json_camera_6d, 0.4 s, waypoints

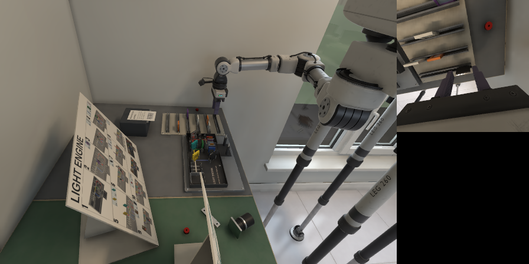R 86 -117 1045, -10 79 60, -10 -61 79, 44. Base. Camera 1389, 10 -79 -60
{"arm": {"position": [0.086, -0.117, 1.045], "rotation": [-0.991, -0.019, -0.135, -0.096, -0.609, 0.788], "gripper": 0.044}, "base": [0.000, 0.000, 0.000]}

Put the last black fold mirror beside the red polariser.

{"arm": {"position": [0.084, -0.106, 1.054], "rotation": [-0.991, -0.020, -0.136, -0.095, -0.609, 0.787], "gripper": 0.044}, "base": [0.000, 0.000, 0.000]}
